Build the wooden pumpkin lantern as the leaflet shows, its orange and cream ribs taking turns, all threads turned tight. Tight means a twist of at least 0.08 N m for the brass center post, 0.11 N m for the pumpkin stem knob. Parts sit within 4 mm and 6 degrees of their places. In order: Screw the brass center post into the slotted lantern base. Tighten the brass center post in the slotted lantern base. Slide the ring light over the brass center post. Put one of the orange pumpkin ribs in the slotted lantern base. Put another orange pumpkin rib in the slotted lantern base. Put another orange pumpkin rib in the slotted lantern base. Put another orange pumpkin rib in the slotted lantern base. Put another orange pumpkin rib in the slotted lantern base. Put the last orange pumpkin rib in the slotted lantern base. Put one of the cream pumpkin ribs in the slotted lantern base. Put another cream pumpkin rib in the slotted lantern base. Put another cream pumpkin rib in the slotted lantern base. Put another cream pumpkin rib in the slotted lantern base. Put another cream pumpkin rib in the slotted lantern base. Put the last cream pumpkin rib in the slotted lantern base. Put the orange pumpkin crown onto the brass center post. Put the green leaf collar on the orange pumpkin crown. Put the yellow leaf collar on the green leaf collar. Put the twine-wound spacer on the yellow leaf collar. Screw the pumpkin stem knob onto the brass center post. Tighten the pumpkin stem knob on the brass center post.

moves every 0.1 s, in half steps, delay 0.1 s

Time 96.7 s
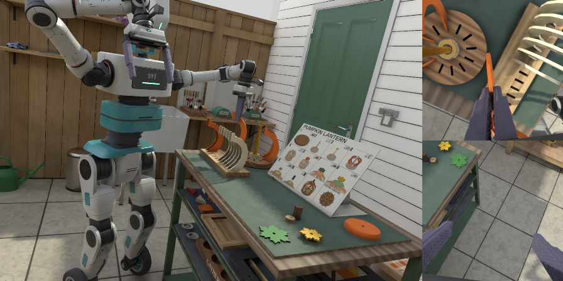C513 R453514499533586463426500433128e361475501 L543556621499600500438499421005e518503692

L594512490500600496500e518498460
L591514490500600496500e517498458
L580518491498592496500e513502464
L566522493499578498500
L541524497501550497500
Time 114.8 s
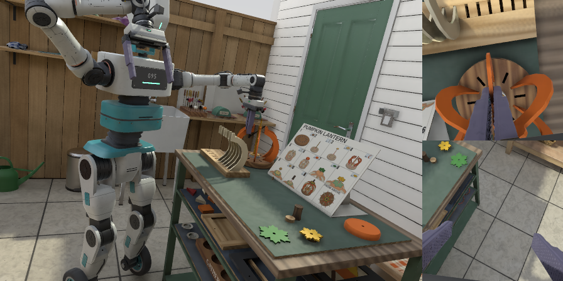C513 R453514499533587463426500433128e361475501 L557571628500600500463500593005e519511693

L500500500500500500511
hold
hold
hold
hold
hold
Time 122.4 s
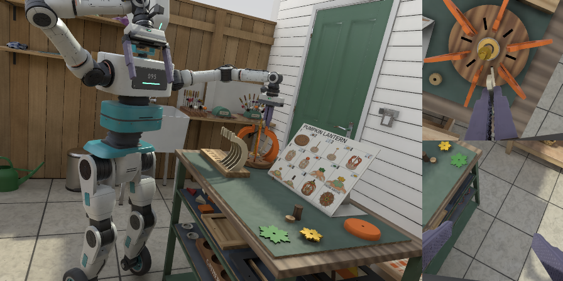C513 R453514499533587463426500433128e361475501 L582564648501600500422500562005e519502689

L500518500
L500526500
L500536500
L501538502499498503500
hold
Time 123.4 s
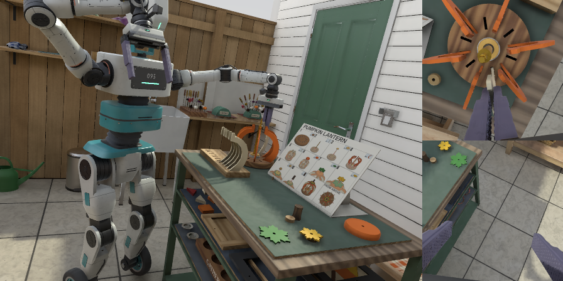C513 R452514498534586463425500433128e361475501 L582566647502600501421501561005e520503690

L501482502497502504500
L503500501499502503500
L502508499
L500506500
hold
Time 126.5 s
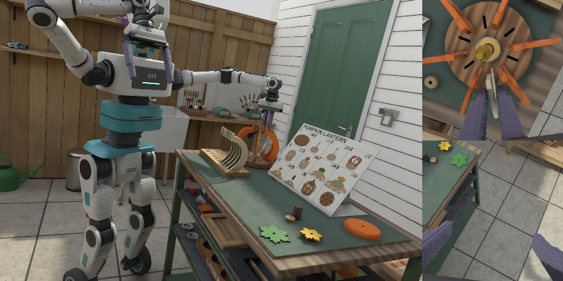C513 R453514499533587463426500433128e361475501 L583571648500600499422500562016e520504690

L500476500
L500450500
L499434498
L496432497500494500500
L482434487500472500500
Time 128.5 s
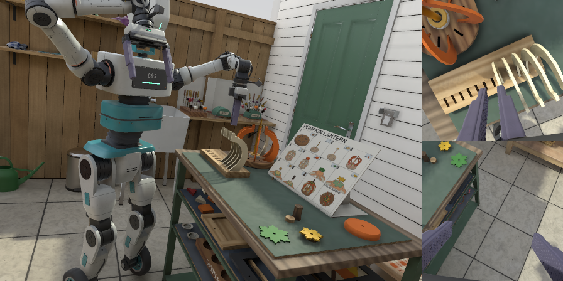C513 R453514499533587463426500433128e361475501 L532558597501600501518501402016e519485672

L476514474496466502500
L491506491498486501500
hold
hold
L503520501
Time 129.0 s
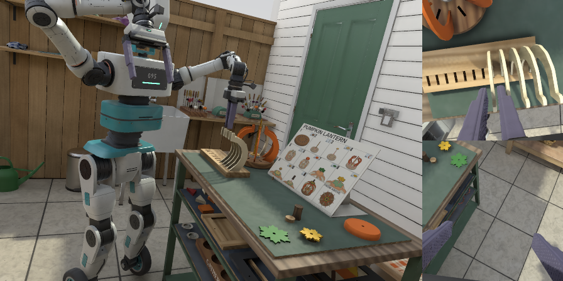C513 R453514499533587463426500433128e361475501 L528561593501600500538500408016e519484667

L503540501
L503546501
L502538499
L500524500e508518498
L500512500e507518501
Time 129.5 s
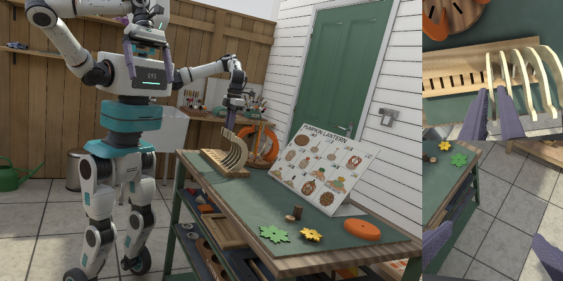C513 R453514499533587463426500433128e361475501 L528570593500600500538500407016e521487666

Le504510503
hold
hold
L500500500500500500484
hold
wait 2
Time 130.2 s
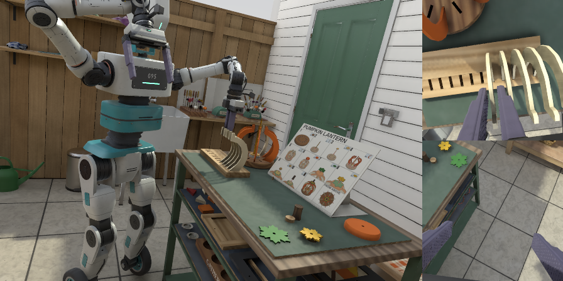C513 R453514499533587463426500433128e361475501 L528571593501600500538500408015e522490666

hold
hold
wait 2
L500480500
L500458500
L498446501
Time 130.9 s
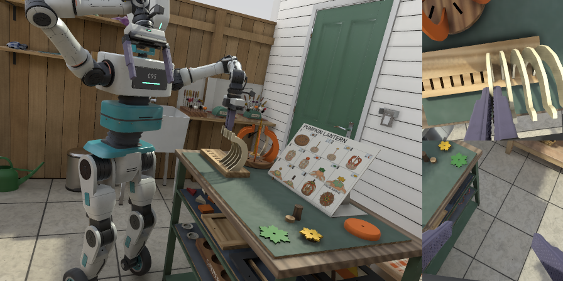C513 R453514499533587463426500433128e361475501 L528568593500600500538500407005e522489666

L500442504500498500500
L508434525500490500500
L520424548502480499500
L527418571502470499500e477482556
L534416584502462499500e474486563
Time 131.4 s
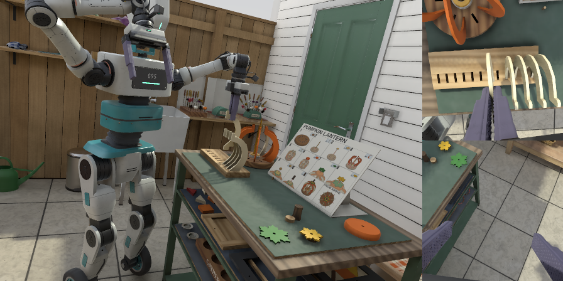C513 R453514498533587463426500433128e361475501 L531550600501600500548499412005e519485673

L537420591502458499500e475496562
L542426595502456499500e477502556
L546434600502452499500e479506551
L552442603503450501500e481508543
L555452604504450500500e485508537
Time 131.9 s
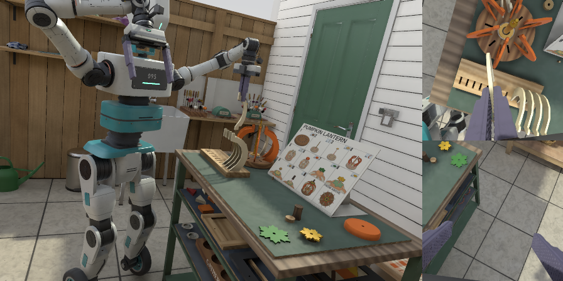C513 R453514499533587463426500433128e361475501 L542529626501600500579499439005e512485690

L559462603504450498500e489510530
L559478594504448498500e490514525
L556498584504448498500e493510517
L551524566504450498500e499520516
L546550546502452499500e509536513
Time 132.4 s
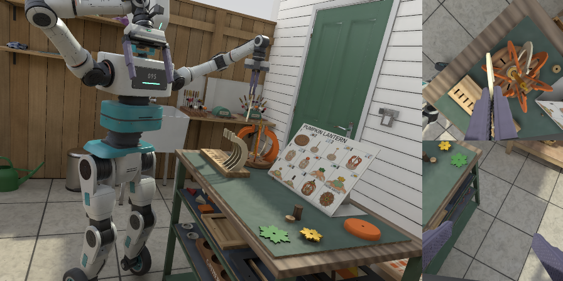C513 R453514499533587463426500433128e361475501 L557523651500600502599500483005e509488698

L537576524502454499500
L529594503500456500500
L520604487499460498500
L514608479497464499500
L508600476496470497500
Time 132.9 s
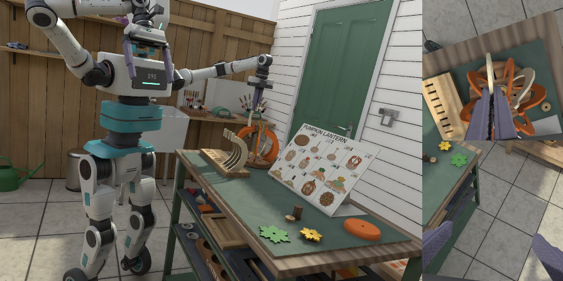C513 R453514499533587463426500433128e361475501 L565547654500600502597500524005e511498701

L504586478497478499500
L502558486497488499500e507524501
L502530495e501522506
L500512500e500512504
hold
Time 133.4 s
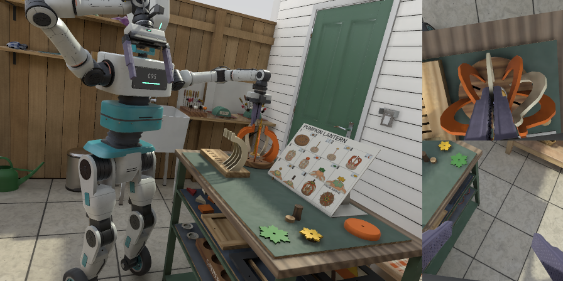C513 R453514499533587463426500433128e361475501 L566564650500600500593500538005e513506702

hold
hold
L500504500
L500512500
L500518500
L500518500
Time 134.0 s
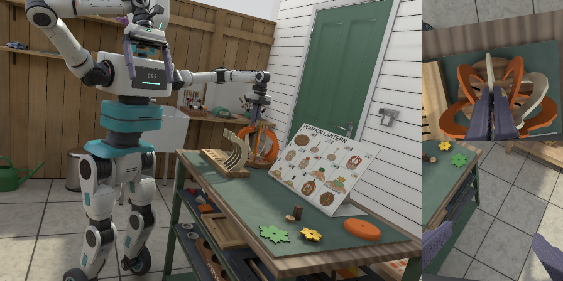C513 R453514499533587463426500433128e361475501 L566566650500600500593500537005e513506703

L500522500
L498524501
L498516501
hold
hold
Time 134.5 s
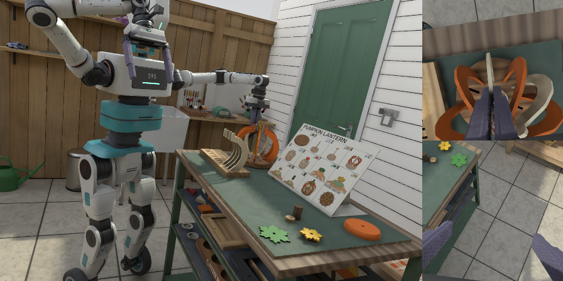C513 R452514498533587463426500433128e361475501 L566570650501600500593499537005e513508703

hold
L501504502501500502511
hold
hold
hold
hold
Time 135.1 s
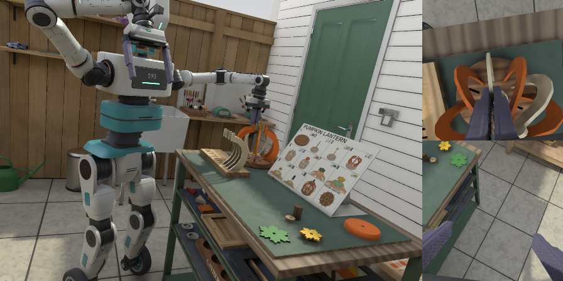C513 R452514498533587463426500433128e361475501 L566570650500600500593500537011e513508703

hold
hold
hold
hold
hold
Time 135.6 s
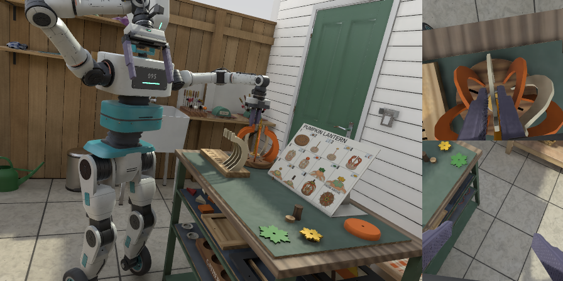C513 R453514499533587463426500433128e361475501 L566571650500600501593500537016e513508703

hold
hold
L500474500
L500448500
L499436498
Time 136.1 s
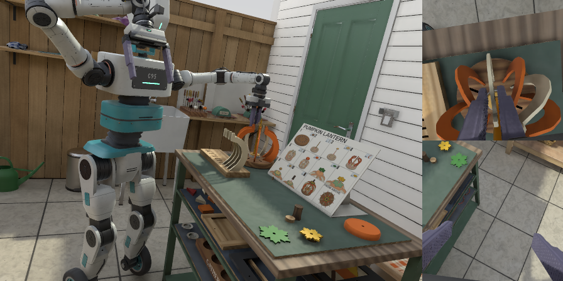C513 R453514499533587463426500433128e361475501 L566567650500600500593500537016e513507703

L496436496500504500500
L485448479500518500500
L473464455502534499500
L461480432502550499500e511472472
L451490417500560500500e512470467
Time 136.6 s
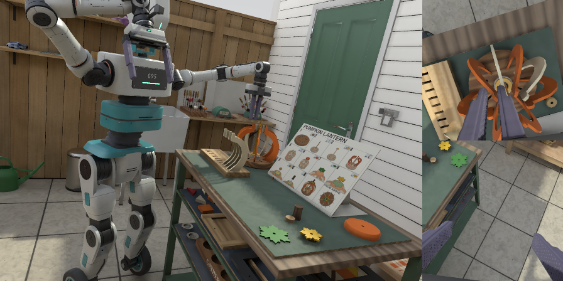C513 R453514499533587463426500433128e361475501 L562553643501600501598499519016e514503700

L447500408501564502500e516476461
L446508402501568502500e519476450
L445514396498572501500e518474444
L443516397498572501500
L443518401498570501500
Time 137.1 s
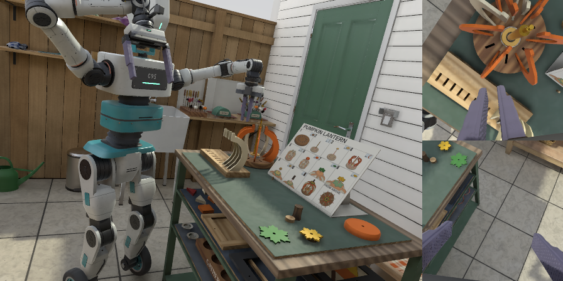C513 R453514499533587463425500433128e361475501 L547554617501600501590500456016e518495687

L447520404498568501500
L451520408498562501500
L456518417498556501500e509490430
L463514431498548501500e505490439
L471510447500538500500
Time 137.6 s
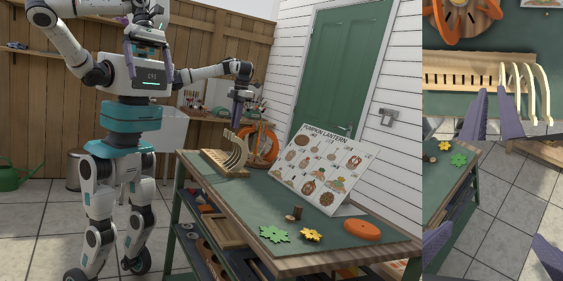C513 R453514498533587463425500433128e361475501 L533560592501600501550500413016e523492668

L485506470498520501500
hold
hold
L500500500500500500500
hold
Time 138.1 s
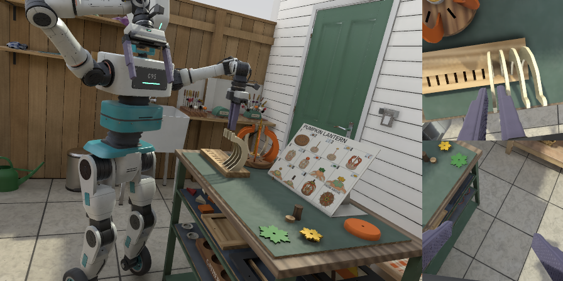C513 R453514499533587463426500433128e361475501 L531561587500600500538500407016e523491661

L500504500
L501522502
L501540502
L500544500
L500538500
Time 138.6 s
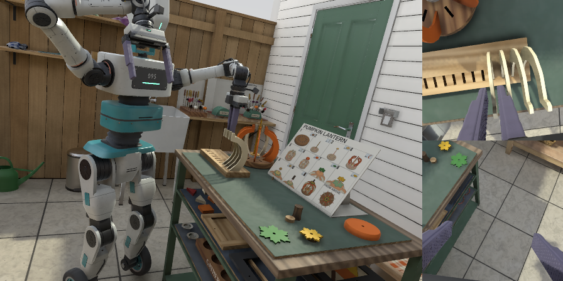C513 R453514499533587463426500433128e361475501 L531567587500600500538500407016e524493661

L500526500
L500512500
hold
hold
L500500500500500500484
hold
